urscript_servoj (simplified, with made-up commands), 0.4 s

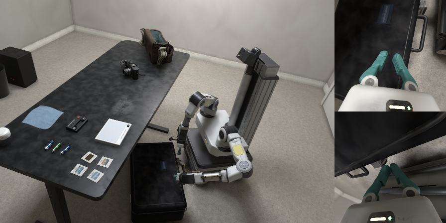R joints -42 52 -14 132 -51 -30 -76, 307 -4 175, 11 32 -94, -30 -89 -34, 0. L joints 94 91 66 110 127 -49 -107, 399 265 241, 22 -65 -73, -94 5 -33, 11. Torso joints 75. Camera 816 1238 1578, -23 -76 -61, -97 21 10
right: servoj([-0.7416, 0.9050, -0.2430, 2.3027, -0.8827, -0.5204, -1.3253])
right: rq_move(255)
left: servoj([1.6401, 1.5934, 1.1537, 1.9232, 2.2087, -0.8595, -1.8758])
left: rq_move(215)
set_torso([0.075])

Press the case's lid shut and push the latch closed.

right: servoj([-0.6376, 0.6311, -0.1989, 2.3693, -1.2709, -0.3714, -1.0239])
right: rq_move(104)
left: servoj([1.7233, 1.4854, 1.2867, 1.9733, 2.3177, -0.9744, -1.8617])
left: rq_move(1)
